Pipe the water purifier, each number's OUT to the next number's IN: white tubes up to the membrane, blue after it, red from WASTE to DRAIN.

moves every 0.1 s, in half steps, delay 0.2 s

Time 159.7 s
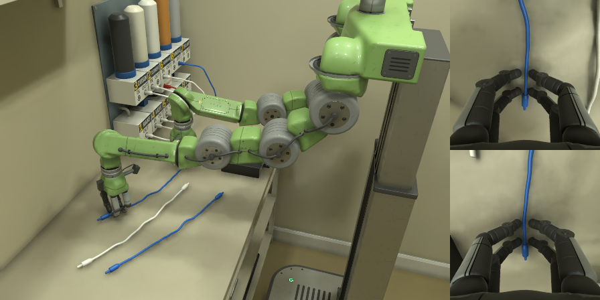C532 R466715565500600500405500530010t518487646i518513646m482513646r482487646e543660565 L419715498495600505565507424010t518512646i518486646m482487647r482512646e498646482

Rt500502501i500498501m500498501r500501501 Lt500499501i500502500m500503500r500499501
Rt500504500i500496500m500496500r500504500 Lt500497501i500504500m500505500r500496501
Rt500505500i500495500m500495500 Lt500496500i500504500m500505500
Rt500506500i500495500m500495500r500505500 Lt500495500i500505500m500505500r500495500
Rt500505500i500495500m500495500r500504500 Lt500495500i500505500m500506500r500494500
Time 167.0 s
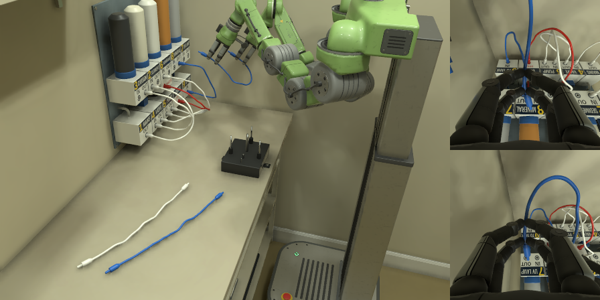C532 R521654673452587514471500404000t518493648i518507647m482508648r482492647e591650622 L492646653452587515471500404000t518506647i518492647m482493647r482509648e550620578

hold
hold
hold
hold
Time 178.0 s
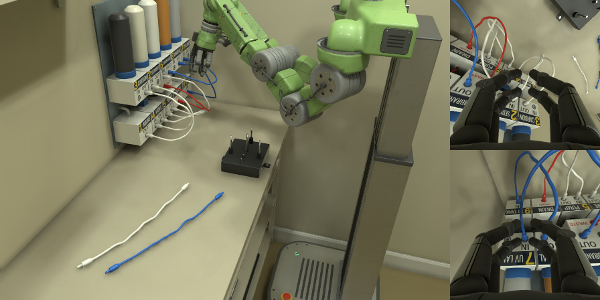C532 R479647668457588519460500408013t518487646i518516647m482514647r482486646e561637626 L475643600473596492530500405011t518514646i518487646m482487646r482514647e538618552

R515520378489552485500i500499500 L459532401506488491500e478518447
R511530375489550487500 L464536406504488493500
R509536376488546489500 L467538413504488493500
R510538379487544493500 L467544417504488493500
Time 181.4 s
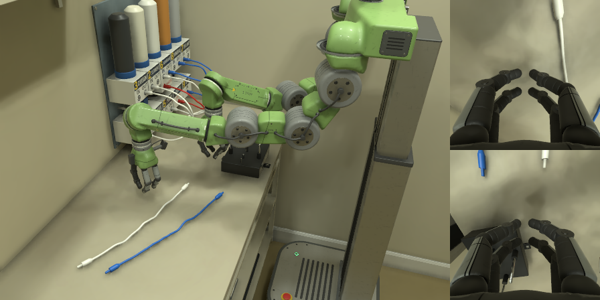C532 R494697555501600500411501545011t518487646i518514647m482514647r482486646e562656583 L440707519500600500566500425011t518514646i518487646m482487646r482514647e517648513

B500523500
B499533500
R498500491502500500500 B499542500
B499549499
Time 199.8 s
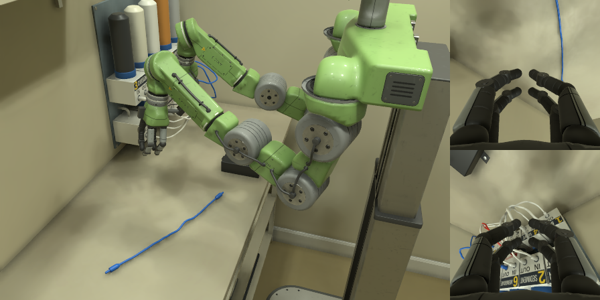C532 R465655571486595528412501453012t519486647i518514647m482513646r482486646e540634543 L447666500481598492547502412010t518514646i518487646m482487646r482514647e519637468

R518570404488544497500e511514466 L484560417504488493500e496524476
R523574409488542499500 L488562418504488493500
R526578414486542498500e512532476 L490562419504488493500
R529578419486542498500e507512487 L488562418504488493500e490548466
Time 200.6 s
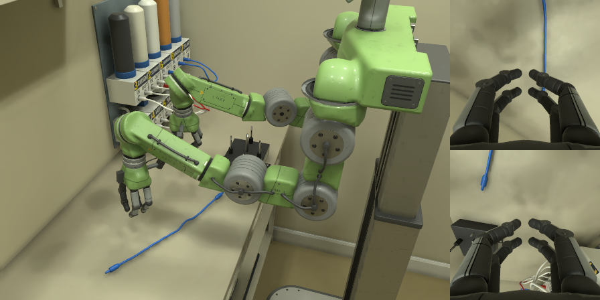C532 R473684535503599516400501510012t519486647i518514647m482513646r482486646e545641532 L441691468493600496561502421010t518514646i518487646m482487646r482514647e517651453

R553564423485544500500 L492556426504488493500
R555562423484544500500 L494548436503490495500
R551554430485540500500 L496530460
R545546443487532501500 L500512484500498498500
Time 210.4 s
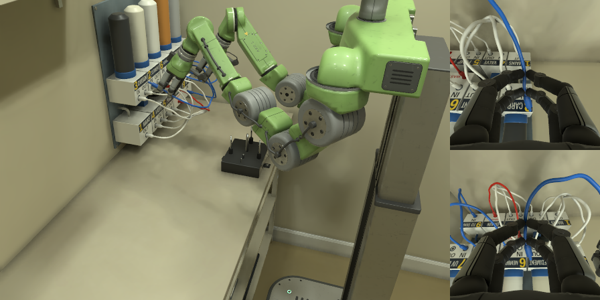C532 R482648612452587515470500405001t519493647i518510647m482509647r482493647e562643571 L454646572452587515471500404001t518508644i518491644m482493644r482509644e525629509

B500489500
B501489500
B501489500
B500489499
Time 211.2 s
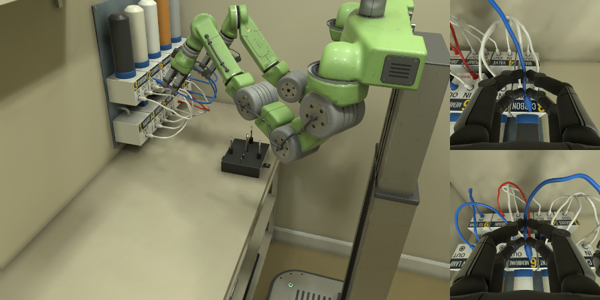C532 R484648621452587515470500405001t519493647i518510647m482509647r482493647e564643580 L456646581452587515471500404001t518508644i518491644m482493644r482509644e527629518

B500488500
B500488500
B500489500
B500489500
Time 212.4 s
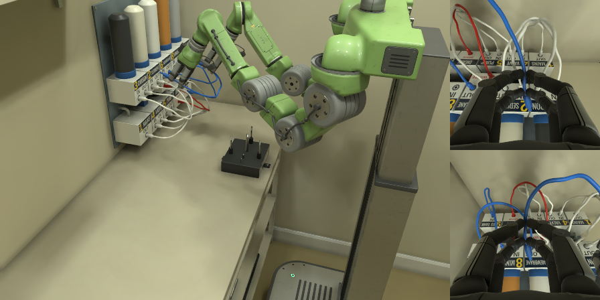C532 R489648634452587515470500405001t519493647i518510647m482509647r482493647e569643593 L461646595452587515470500405001t518508644i518491644m482493644r482509644e532629531

B500492500
B500493500
B500493500
B500494500
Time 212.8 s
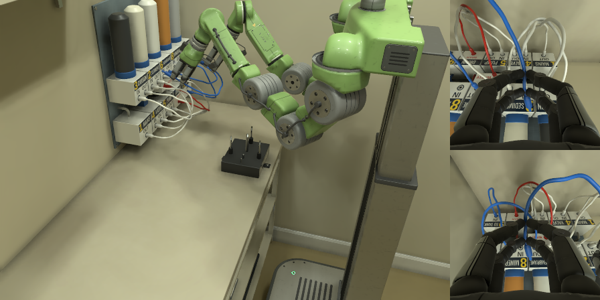C532 R490648637452587515470500405001t519493647i518510647m482509647r482493647e570643596 L462646598452587515470500404001t518508644i518491644m482493644r482509644e533629534

B500494500
B500495500
B500495500
B500496500
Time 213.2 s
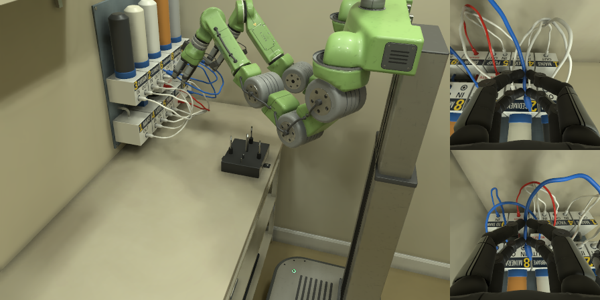C532 R490648640452587515470500405001t519493647i518510647m482509647r482493647e570643598 L463646600452587515470500404001t518508644i518491644m482493644r482509644e533629537

B500497500
B500498500
B500498500
hold
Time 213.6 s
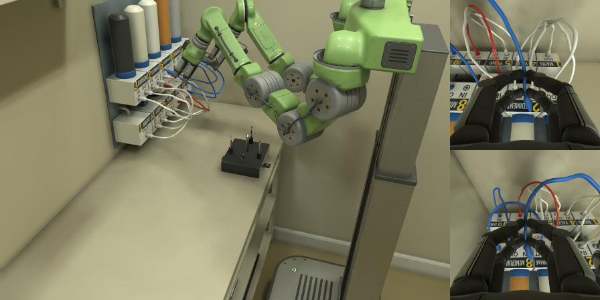C532 R491648641452587515470500405001t519493647i518510647m482509647r482493647e571643600 L463646602452587515470500404001t518508644i518491644m482493644r482509644e534629538

hold
B500496500
B500489500
B500485500
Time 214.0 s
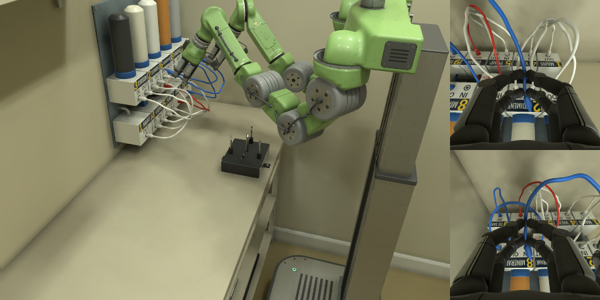C532 R491648642452587515470500405001t519493647i518510647m482509647r482493647e571643601 L463646602452587515470500404001t518508644i518491644m482493644r482509644e534629539

B500488500
hold
hold
B500499500
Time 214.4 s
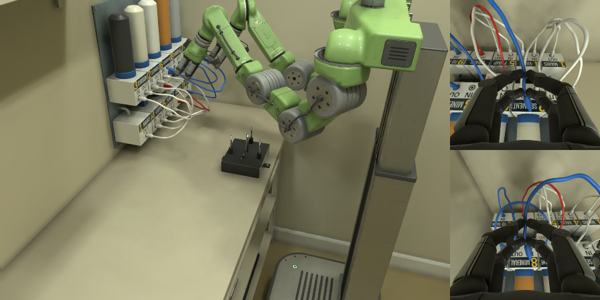C532 R493649647452587515470500405001t519493647i518510647m482509647r482493647e572643605 L465646608452587515470500405001t518508644i518491644m482493644r482509644e535629543

B500498500
B500497500
B500496500
B500494500
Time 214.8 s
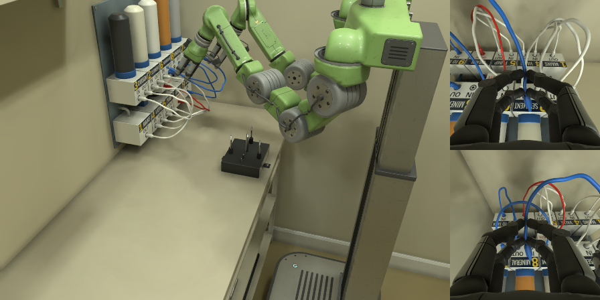C532 R492648646452587515470501405001t519493647i518510647m482509647r482493647e573643605 L464646606452587515470501404001t518508644i518491644m482493644r482509644e536629544

B500493500
B500493500
B500492500
B500492500
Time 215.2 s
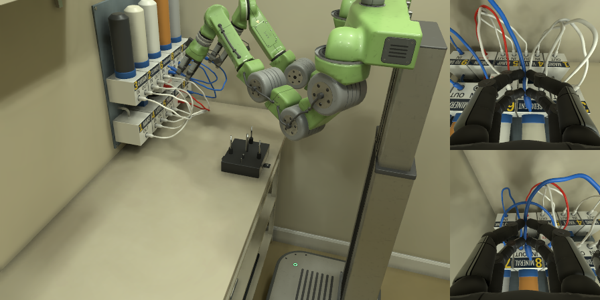C532 R493648649452587515470500405001t519493647i518510647m482509647r482493647e573643608 L466646610452587515470500405001t518508644i518491644m482493644r482509644e536629546

B500491500
B500491500
B500490500
B501490500
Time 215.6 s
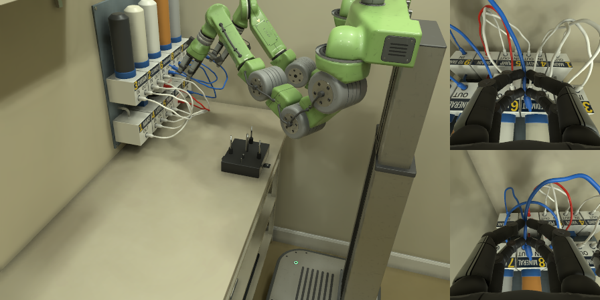C532 R494648652452587515470500405001t519493647i518510647m482509647r482493647e574643612 L467646613452587515470500404001t518508644i518491644m482493644r482509644e538629550

B501489500
B500489500
B500489500
B500489500
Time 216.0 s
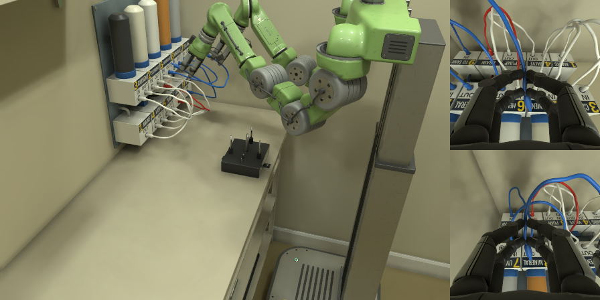C532 R495648656452587515470500405001t519493647i518510647m482509647r482493647e575643615 L468646617452587515470500405001t518508644i518491644m482493644r482509644e538629553

B500489499
B500489499
B500489500
B500489500
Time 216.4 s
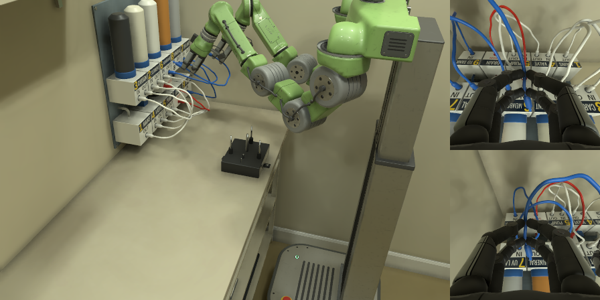C532 R497648661452587515470500405001t519493647i518510647m482509647r482493647e577643620 L469646622452587515470500405001t518508644i518491644m482493644r482509644e540629559

B500489500
B500489500
B500490500
B500491500
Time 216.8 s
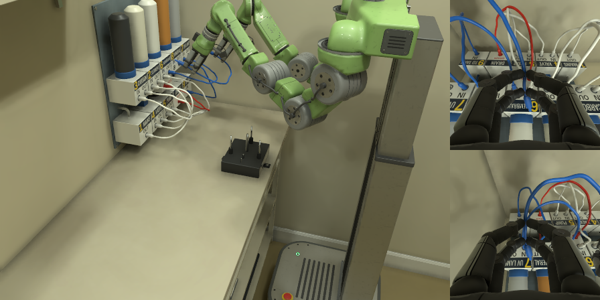C532 R498648666452587515470500405001t519493647i518510647m482509647r482493647e579643625 L471646626452587515470500405001t518508644i518491644m482493644r482509644e542629563

B500491500
B500491500
B500492500
B500493500
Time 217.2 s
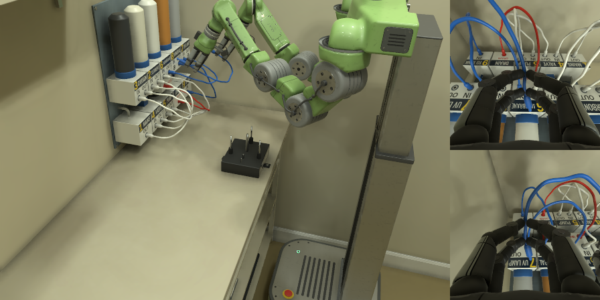C532 R500648669452587515470500405001t519493647i518510647m482509647r482493647e580643628 L472646630452587515470500405001t518508644i518491644m482493644r482509644e543629567

B500494500
B500495500
B500495500
B500496500
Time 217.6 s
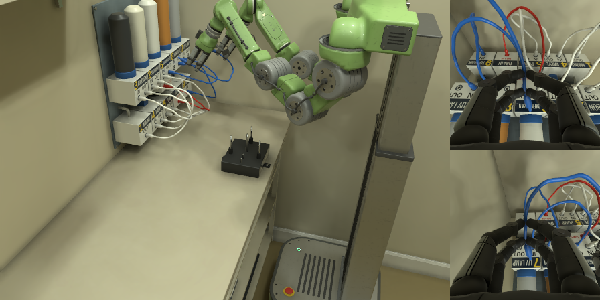C532 R501648672452587515470500405001t519493647i518510647m482509647r482493647e580643630 L473646633452587515470500405001t518508644i518491644m482493644r482509644e543629569

B500497500
hold
hold
hold
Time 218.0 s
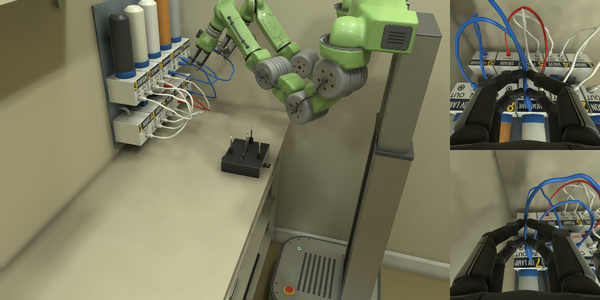C532 R501648674452587515470500405001t519493647i518510647m482509647r482493647e581643632 L473646634452587515470500405001t518508644i518491644m482493644r482509644e544629570

hold
hold
hold
R500510498 L500516516
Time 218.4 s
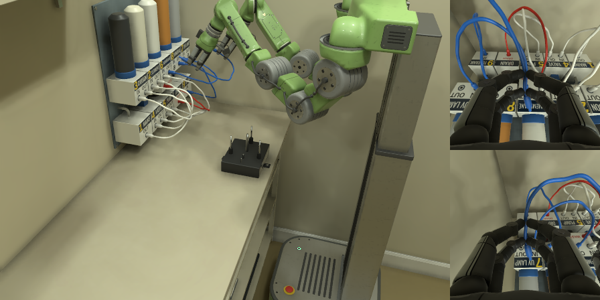C532 R501648673452587515470500405001t519493647i518510647m482509647r482493647e581643632 L473646634452587515470500405001t518508644i518491644m482493644r482509644e544629570

R500522498 L499536537
R499532498 L495560550
R499538498 L492572554
R499534498 L492572541
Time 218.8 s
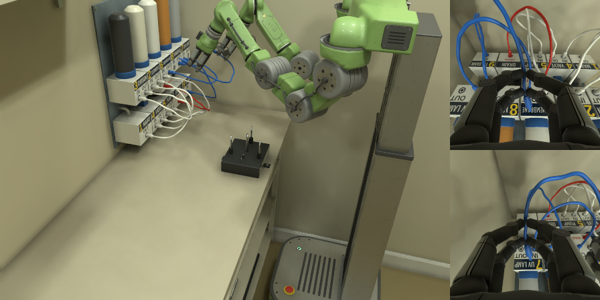C532 R501651674452587515470500405001t519493647i518510647m482509647r482493647e582646632 L473651639452587515470500405001t518508644i518491644m482493644r482509644e543630574

R500524498500498500500 L491560527
R501512496 L493534511
hold
hold
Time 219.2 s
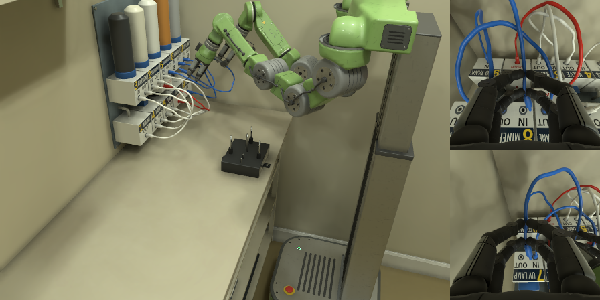C532 R500658674452587515470500404001t519493647i518510647m482509647r482493647e582649631 L471664647453587514470499404001t518508644i518491644m482493644r482509644e543633577

L501498496
hold
hold
hold
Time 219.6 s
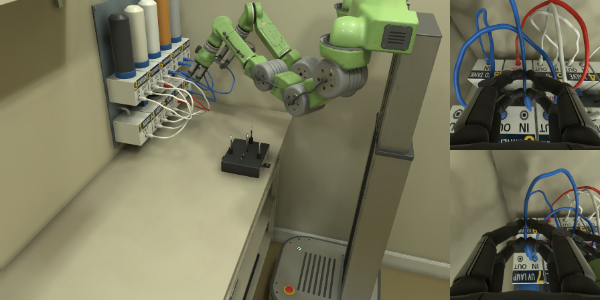C532 R500658674452587515471500404001t519493647i518510647m482509647r482493647e583650631 L470666648452587515470500405001t518508644i518491644m482493644r482509644e542634577

R501496496 L501498496
Re493512504
hold
L501498496
hold
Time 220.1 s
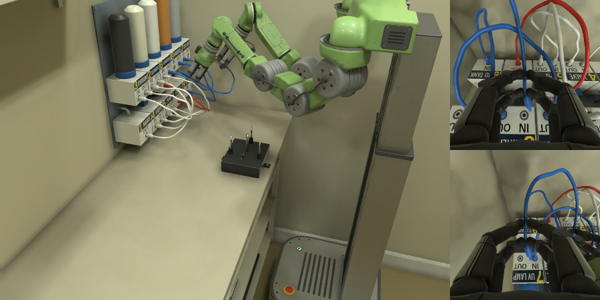C532 R500658674452587515471500404001t519493647i518510647m482509647r482493647e582650631 L470666648452587515470500405001t518508644i518491644m482493644r482509644e542634577

L492496506
L475494525
L468492529
L475490516
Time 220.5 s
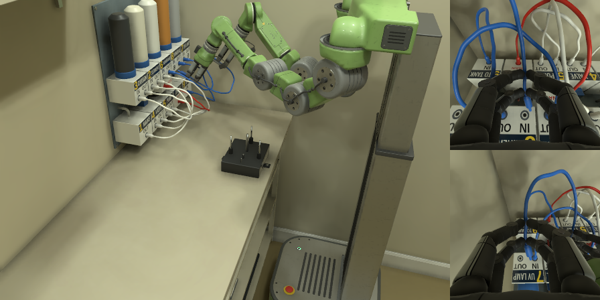C532 R500658673452587515471500404001t519493647i518510647m482509647r482493647e582650631 L468666650452587515470500405001t518508644i518491644m482493644r482509644e541631579

L485486500
L494480490
L497476487
L497472487
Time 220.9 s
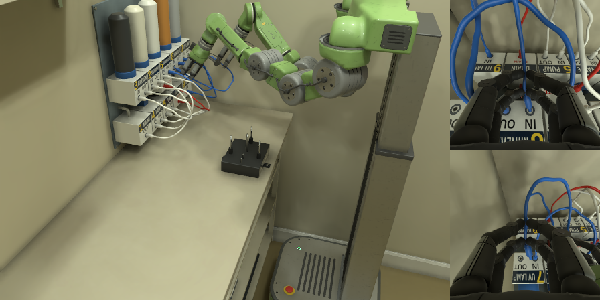C532 R500658674452587515471500404001t519493647i518510647m482509647r482493647e582650631 L465664652453587515470500405001t518508644i518491644m482493644r482509644e538626581

L491472487m500545461
L480472489
L471476491
L465484493
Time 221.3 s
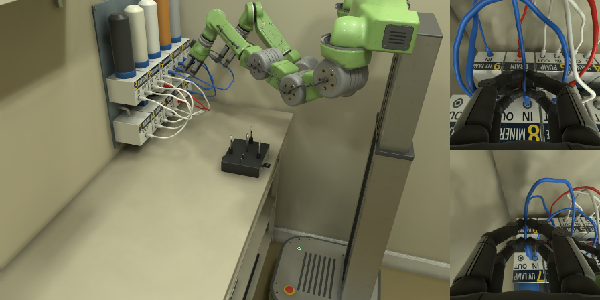C532 R501658674452587515471500404001t519493647i518510647m482509647r482493647e582650631 L465660651453587515470500405001t518508644i518491644m482493644r482508644e538625581

L469494494
hold
hold
hold
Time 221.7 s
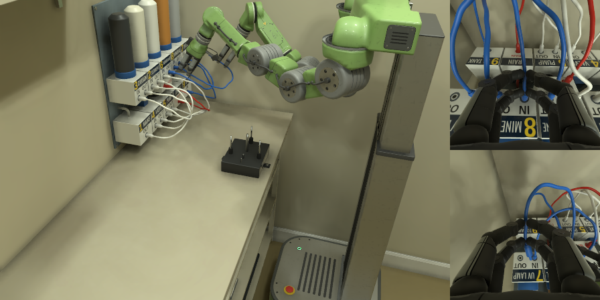C532 R501658673452587515471500404001t519493647i518510647m482509647r482493647e582650631 L462658650453587515470500405001t518508644i518491644m482493644r482508644e536621581

hold
L497496495
L510498494
L510500494
